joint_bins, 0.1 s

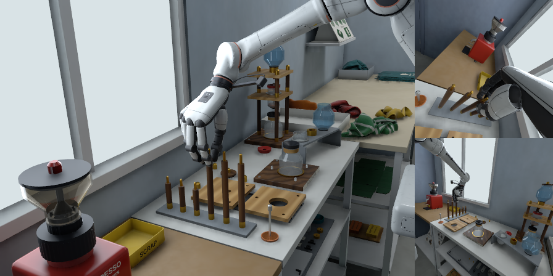R joints -9 28 89 25 64 -107, 653 231 203, 1 0 -100, 25 97 0, 10, tips 22 48 177, 34 80 178, 9 80 178, -14 57 94, -30 55 85. Torso joints 531. Base. Camera 121 1099 593, 50 -81 -31, -86 -51 -5

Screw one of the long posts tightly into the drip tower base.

128 128 128 128 128 128 0 129 126 127 128 131 127 128 130 127 128 128 128 128 128 128 128 128 128 128
